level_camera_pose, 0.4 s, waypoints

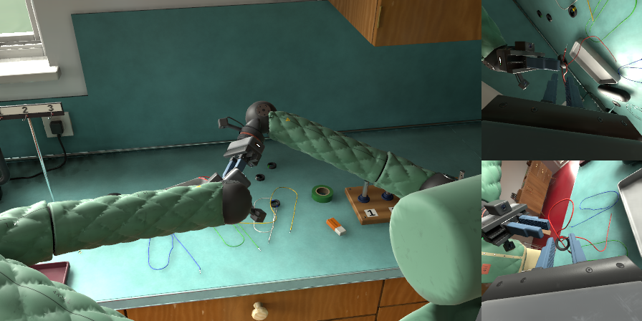R -45 732 987, -44 46 -77, -53 56 64, 28. L -57 706 941, -13 45 88, -74 55 -39, 16. Camera 889, -1 56 83, 100 2 0
R489683497456546423447556564028 L486676485487545588426555461016

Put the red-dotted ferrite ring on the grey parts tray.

R489683497456546423447556564018 L498683479485563576422540452026
